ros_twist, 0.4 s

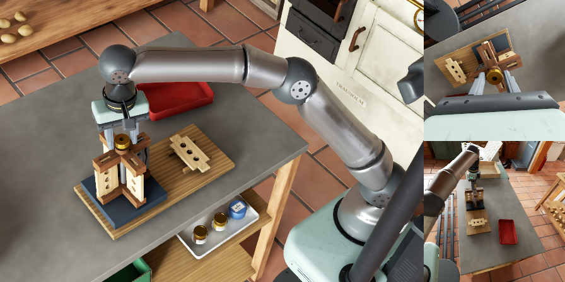R 435 483 219, 0 0 -100, 27 96 0, 43. Base. Camera -283 911 1183, 47 -46 -75, -62 -78 9

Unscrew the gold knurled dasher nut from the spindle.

twist: {linear: {x: 0.002, y: 0.000, z: -0.001}, angular: {x: 0.02, y: 0.00, z: -2.05}}
gripper: {position: 0.043}
cmd_vel: {linear: {x: 0.000, y: 0.000}, angular: {z: 0.000}}
